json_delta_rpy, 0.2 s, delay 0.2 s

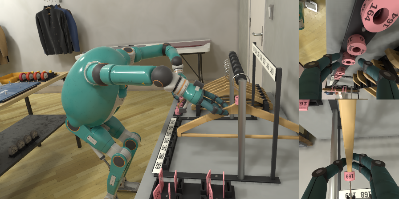R 744 -611 198, 84 7 -54, -7 100 1, 6, tips 0 -12 144, 12 11 145, -12 11 146. L 487 79 1, 16 -52 -84, 95 31 -1, 42, tips 0 30 146, 12 -29 147, -12 -29 147. Base. Camera 752 -1447 547, -28 90 -33, 96 26 -10

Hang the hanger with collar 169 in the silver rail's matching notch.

{"right": {"grip": 0.00}}
